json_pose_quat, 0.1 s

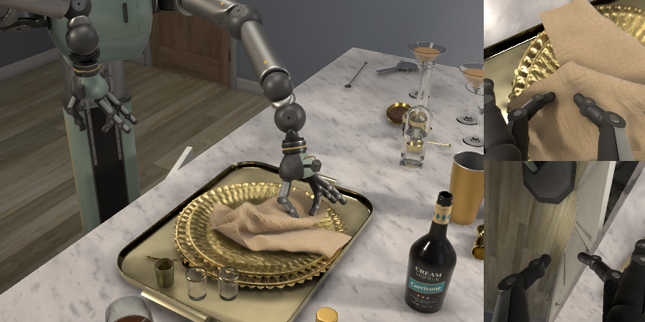R 417 -132 172, 0 -1 -100, 58 82 -1, 42, tips 0 -31 145, 23 103 129, 0 29 147, -23 99 132. L 832 256 34, 46 -7 -89, -6 -100 5, 28, tips 0 24 145, 23 -102 129, 0 -21 146, -23 -103 129. Camera 1801 -417 861, -77 40 -50, 46 89 0
{"right": {"position": [0.417, -0.132, 0.172], "rotation": [0.001, 0.302, 0.953, -0.005], "gripper": 0.042, "thumb": [0.000, -0.031, 0.145], "index": [0.023, 0.103, 0.129], "middle": [0.000, 0.029, 0.147], "ring": [-0.023, 0.099, 0.132]}, "left": {"position": [0.832, 0.256, 0.034], "rotation": [0.032, 0.971, -0.022, 0.237], "gripper": 0.028, "thumb": [0.000, 0.024, 0.145], "index": [0.023, -0.102, 0.129], "middle": [0.000, -0.021, 0.146], "ring": [-0.023, -0.103, 0.129]}}

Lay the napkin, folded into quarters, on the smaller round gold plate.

{"right": {"position": [0.418, -0.132, 0.172], "rotation": [0.000, 0.302, 0.953, -0.006], "ring": [-0.023, 0.103, 0.128]}, "left": {"position": [0.829, 0.255, 0.027], "rotation": [0.033, 0.972, -0.022, 0.232], "gripper": 0.020, "thumb": [0.000, 0.019, 0.145], "middle": [0.000, -0.017, 0.147]}}
